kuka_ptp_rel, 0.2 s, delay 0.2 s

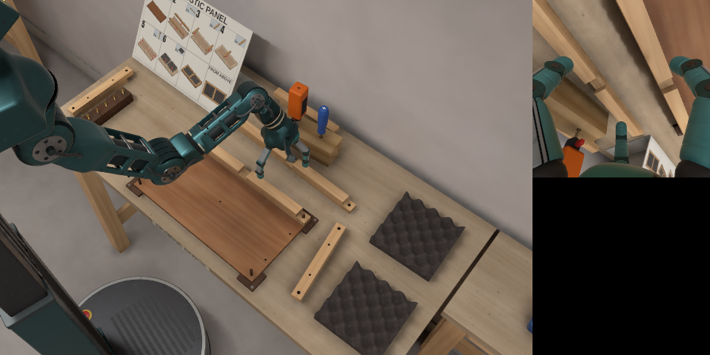R joints 1 31 79 -29 -82 -135, 590 -59 109, 0 0 -100, -65 76 0, 128, tips 0 -72 153, 63 36 152, -63 36 153. Torso joints 784. Base. Camera 46 -744 1351, 32 44 -84, 81 -59 0

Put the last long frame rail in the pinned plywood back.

PTP_REL {A1 0.00, A2 0.16, A3 0.54, A4 0.04, A5 -0.62, A6 -0.34}
GRIP(128.1)
SET_torso({t1 -11.1})
